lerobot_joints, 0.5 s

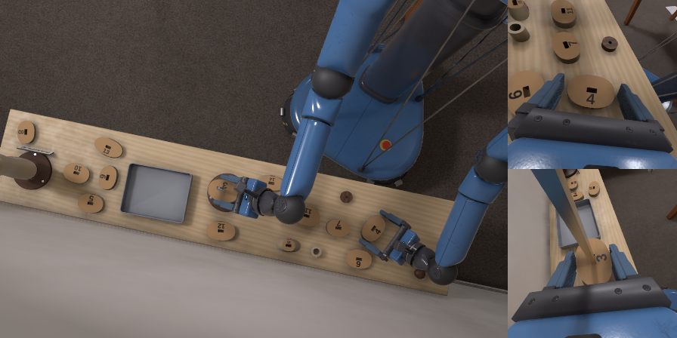R joints -14 20 69 130 88 89, 586 -268 151, 21 -74 -64, -96 -27 0, 59. L joints 16 13 54 46 -90 59, 447 158 21, -7 -76 -64, -100 9 0, 94. Torso joints 743. Base. Camera 585 -174 1389, -7 -4 -100, -53 85 0
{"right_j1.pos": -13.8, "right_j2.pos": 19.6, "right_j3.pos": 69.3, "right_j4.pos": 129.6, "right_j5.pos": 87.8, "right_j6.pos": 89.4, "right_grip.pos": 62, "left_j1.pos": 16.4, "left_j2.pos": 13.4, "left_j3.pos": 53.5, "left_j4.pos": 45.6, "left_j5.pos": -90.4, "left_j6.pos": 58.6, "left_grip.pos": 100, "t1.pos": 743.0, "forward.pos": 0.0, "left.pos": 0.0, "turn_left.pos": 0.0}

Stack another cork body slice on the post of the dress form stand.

{"right_j1.pos": -13.6, "right_j2.pos": 21.0, "right_j3.pos": 60.4, "right_j4.pos": 129.7, "right_j5.pos": 82.8, "right_j6.pos": 94.8, "right_grip.pos": 75, "left_j1.pos": 16.4, "left_j2.pos": 13.3, "left_j3.pos": 53.7, "left_j4.pos": 45.6, "left_j5.pos": -90.4, "left_j6.pos": 58.7, "left_grip.pos": 66, "t1.pos": 743.0, "forward.pos": 0.0, "left.pos": -0.1, "turn_left.pos": 0.0}
